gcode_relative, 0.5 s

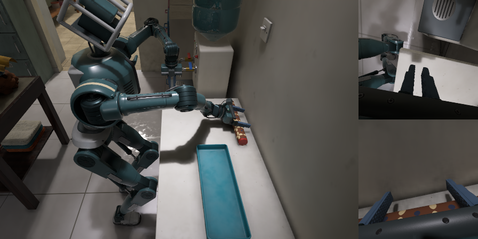R 680 -11 44, 95 -2 -30, -2 -100 0, 110. L 312 219 105, 1 0 -100, 100 -1 1, 15. Base. Camera 312 -829 752, 3 75 -66, 100 -4 0

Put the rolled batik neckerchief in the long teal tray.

T1 G91 G1 X-12.1 Y2.7 Z37.3 A-11.5 B11.4 C13.4 S99.3
